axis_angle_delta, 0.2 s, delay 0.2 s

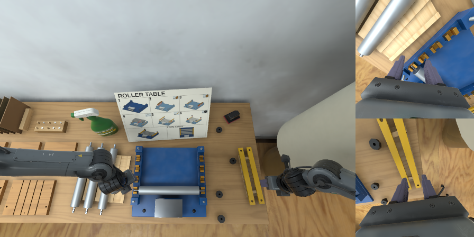R 229 -390 118, 0 0 -100, 0 -100 0, 36. L 233 218 96, 0 0 -100, 55 -83 0, 52. Base. Head 0 69. Camera 216 0 915, 36 0 -93, 0 -100 0

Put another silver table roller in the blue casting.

right position: 0.0 0.0 0.0; rotation: -0.48 -0.87 -0.12 0.2
left position: 1.1 5.3 0.0; rotation: 0.00 -0.02 -1.00 16.8
base: 0.0 0.0 0.0
